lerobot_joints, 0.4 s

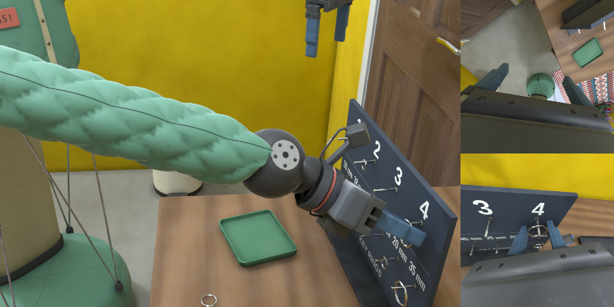R joints 101 27 -119 75 -121 11 -152, 1095 -62 979, 74 48 -47, 66 -67 34, 39. L joints 93 46 -77 98 93 -104 53, 804 253 1101, 0 0 -100, 0 -100 0, 110. Torso joints 618. Camera 1219 -624 1406, -51 69 -50, 80 59 0
{"right_j1.pos": 101.3, "right_j2.pos": 27.4, "right_j3.pos": -119.4, "right_j4.pos": 75.4, "right_j5.pos": -120.6, "right_j6.pos": 11.2, "right_j7.pos": -151.8, "right_grip.pos": 36, "left_j1.pos": 92.5, "left_j2.pos": 46.0, "left_j3.pos": -77.3, "left_j4.pos": 98.2, "left_j5.pos": 93.4, "left_j6.pos": -104.1, "left_j7.pos": 52.8, "left_grip.pos": 100, "t1.pos": 617.8}

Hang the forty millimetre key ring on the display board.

{"right_j1.pos": 100.4, "right_j2.pos": 32.8, "right_j3.pos": -115.9, "right_j4.pos": 81.8, "right_j5.pos": -125.9, "right_j6.pos": 14.2, "right_j7.pos": -150.1, "right_grip.pos": 30, "left_j1.pos": 92.5, "left_j2.pos": 46.1, "left_j3.pos": -77.3, "left_j4.pos": 98.3, "left_j5.pos": 93.4, "left_j6.pos": -104.1, "left_j7.pos": 52.8, "left_grip.pos": 100, "t1.pos": 617.7}
